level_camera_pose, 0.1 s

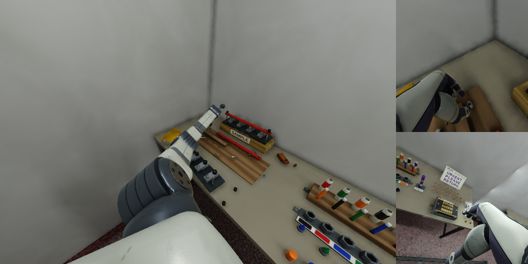R 461 174 -431, 0 100 0, 92 0 40, 96, tips 15 -12 123, 21 106 124, 4 106 125, -13 107 122, -28 104 102. L 77 556 833, 20 96 17, 66 0 -76, 12, tips 15 -28 125, 15 -66 126, 7 -44 74, -10 -40 66, -22 -39 59. Base. Head 67 36. Camera 608, 0 59 81, 100 0 0
R615544142500600500592500540096t500500500i500500500m500500500r500500500l500500500 L519639458520596517566500424012t500500500i500500500m500500500r500500500l500500500 B500500500 E500500

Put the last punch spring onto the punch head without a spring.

L519643458520596517565500424012m500500499l500500499
